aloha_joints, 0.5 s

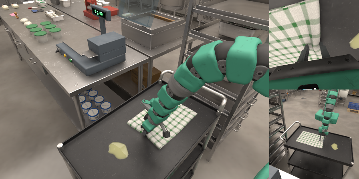R joints -8 14 -4 29 24 3 -12, 586 92 868, 31 2 -95, -7 100 0, 36. Torso joints 358. Camera 213 500 1578, 59 -51 -63, -65 -76 0
[-0.142, 0.238, -0.078, 0.497, 0.418, 0.045, -0.209, 0.32, 0.358]

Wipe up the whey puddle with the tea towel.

[-0.115, 0.239, -0.063, 0.499, 0.393, 0.042, -0.236, 0.14, 0.358]
